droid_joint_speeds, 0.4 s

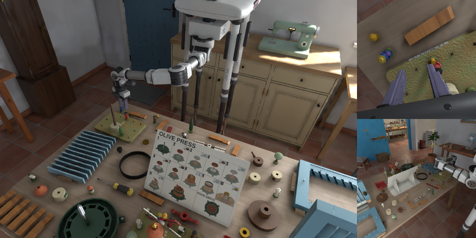R joints -7 95 100 97 86 79 104, 638 -344 101, 0 -1 -100, 24 97 -1, 39. Torso joints 684. Base. Camera 1531 464 972, -69 -33 -64, -44 90 2

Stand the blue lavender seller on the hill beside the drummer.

[0.34, -0.08, 0.03, -0.11, 0.06, -0.02, 0.56, 0.65, 0.000, 0.000, 0.000, 0.000]
